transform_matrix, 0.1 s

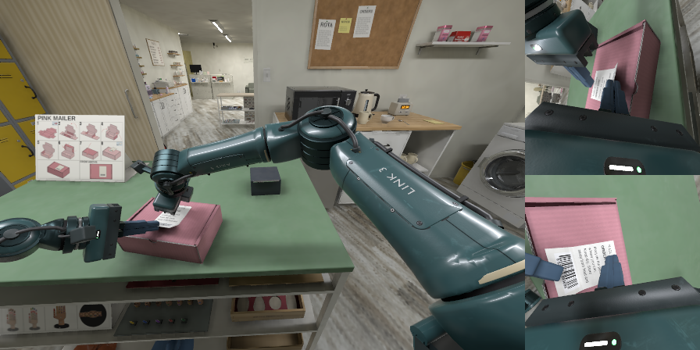R 576 96 964, 53 20 -82, 81 -41 43, 0. L 503 145 961, 36 -80 -48, -50 27 -82, 0. Base. Head -18 31. Camera 115 -27 1307, 81 -26 -52, -31 -95 0
right matrix: 0.254 0.807 0.533 0.576 0.891 -0.410 0.196 0.096 0.377 0.426 -0.823 0.964; gripper: 0.000
left matrix: -0.786 -0.504 0.358 0.503 -0.535 0.266 -0.802 0.145 0.309 -0.822 -0.478 0.961; gripper: 0.000
base: 0.000 0.000 0.000
head: -0.312 0.548

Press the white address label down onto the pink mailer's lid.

right matrix: 0.253 0.805 0.537 0.577 0.890 -0.412 0.198 0.096 0.380 0.427 -0.820 0.950
left matrix: -0.786 -0.504 0.357 0.503 -0.535 0.268 -0.801 0.145 0.308 -0.821 -0.480 0.961
head: -0.310 0.550
